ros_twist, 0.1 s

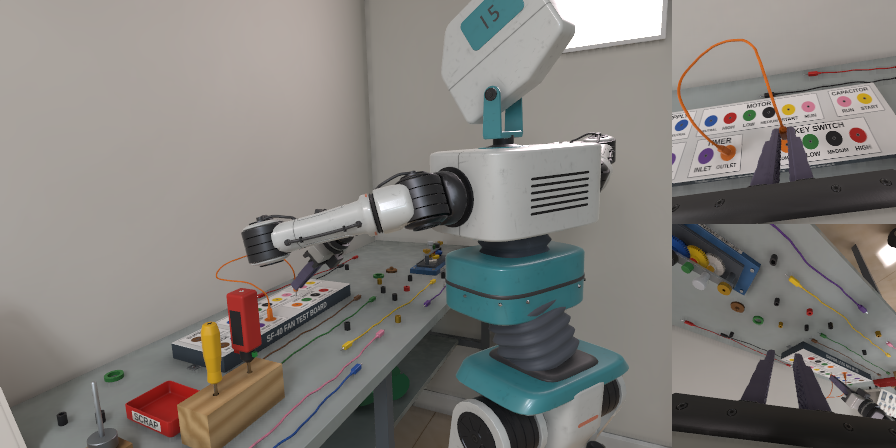R 538 -206 1074, 36 61 -71, -86 51 0, 30. L 518 299 954, 61 36 -71, 50 -87 0, 11. Base. Camera -620 779 1324, 87 -47 -17, -48 -88 -6

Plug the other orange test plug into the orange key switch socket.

right_twist: {linear: {x: 0.000, y: 0.000, z: 0.000}, angular: {x: 0.00, y: 0.00, z: 0.00}}
right_gripper: {position: 0.030}
left_twist: {linear: {x: -0.001, y: 0.002, z: -0.044}, angular: {x: 0.00, y: 0.00, z: 0.00}}
left_gripper: {position: 0.000}
cmd_vel: {linear: {x: 0.000, y: 0.000}, angular: {z: 0.00}}
